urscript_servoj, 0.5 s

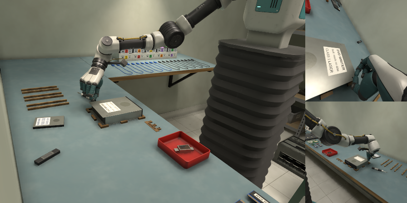R joints 32 30 49 67 -59 -69, 553 -419 846, 16 5 -98, 80 58 17, 0, tips 18 39 106, 20 53 108, 6 44 68, -9 40 60, -20 38 54. Torso joints 456. Base. Camera 982 329 1226, -67 -63 -40, -71 69 9
servoj([0.5504, 0.5206, 0.8546, 1.1625, -1.0320, -1.2116])
rq_move(255)
set_thumb([0.018, 0.039, 0.106])
set_index([0.020, 0.053, 0.108])
set_middle([0.006, 0.044, 0.068])
set_ring([-0.009, 0.040, 0.060])
set_little([-0.020, 0.038, 0.054])
set_torso([0.456])
set_base([0.000, 0.000, 0.0000])

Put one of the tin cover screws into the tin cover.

servoj([0.5508, 0.5159, 0.8458, 1.1634, -1.0257, -1.2197])
set_thumb([0.019, 0.041, 0.105])
set_index([0.019, 0.051, 0.106])
set_middle([0.006, 0.044, 0.069])
set_ring([-0.010, 0.040, 0.061])
set_little([-0.019, 0.039, 0.054])
